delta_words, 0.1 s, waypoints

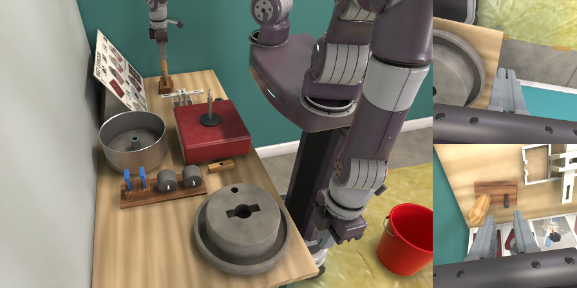R -234 580 1241, -1 100 0, 26 1 -97, 28. L 234 576 339, 0 100 0, 26 0 -97, 1. Base. Camera 1499, 0 66 75, 100 0 0

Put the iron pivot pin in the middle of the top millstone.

R down 9 tipright 1 L right 0 tipaway 0 open 4
